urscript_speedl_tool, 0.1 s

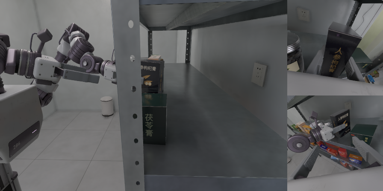R -170 106 513, 77 32 56, 57 5 -82, 104. L 7 143 586, 91 18 -38, -38 -3 -92, 48. Camera 289, -1 33 95, 100 2 0

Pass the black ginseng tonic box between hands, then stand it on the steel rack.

speedl(in_tool([0.001, 0.002, 0.005, 0.00, 0.00, 0.00]), a=5) # right
rq_move(1) # right
speedl(in_tool([0.064, -0.010, 0.229, 0.25, 0.06, -0.07]), a=5) # left
rq_move(145) # left
